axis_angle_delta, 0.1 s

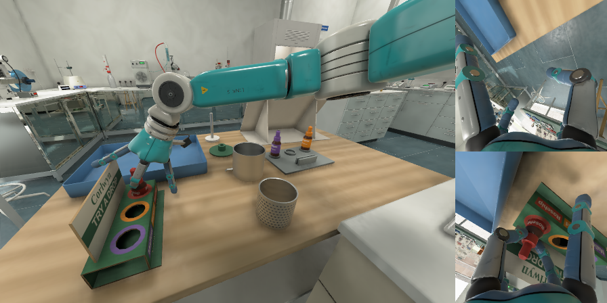R 500 35 79, 13 51 -85, -96 27 1, 18, tips 0 -16 122, 85 0 118, 0 15 123, -83 0 119. L 438 345 195, 61 -12 -78, -78 -21 -58, 66, tips 0 40 120, 96 0 109, 0 -40 120, -95 0 110. Base. Head -24 27. Camera 160 -37 292, 81 -36 -45, -41 -91 0

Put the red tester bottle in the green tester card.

right position: 0.0 0.0 0.0; gripper: 1.7; thumb: 0.0 -0.1 0.0; index: 0.1 0.0 0.0; middle: 0.0 0.1 0.0; ring: -0.1 0.0 0.0
left position: 0.0 0.0 0.0; gripper: 6.6; thumb: 0.0 -0.1 0.0; index: 0.0 0.0 0.0; middle: 0.0 0.0 0.0; ring: -0.2 0.0 -0.2
base: 0.0 0.0 0.0
